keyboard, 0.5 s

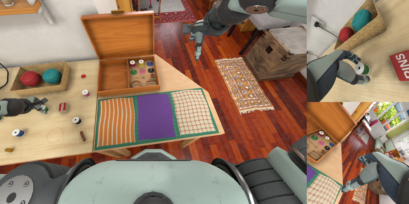R 146 296 372, 0 100 0, 0 0 100, 81, tips 13 -10 103, 18 89 104, 3 90 105, -11 90 102. L -576 587 274, 0 100 -1, 67 0 -74, 50, tips 12 -8 105, 20 -70 105, 6 -70 105, -8 -34 55. Base. Head 0 62. Camera 1363, 0 88 47, 100 0 0

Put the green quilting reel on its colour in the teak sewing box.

L> f1 x11 thumb 0 -5 0 index 0 6 0 middle 0 6 0
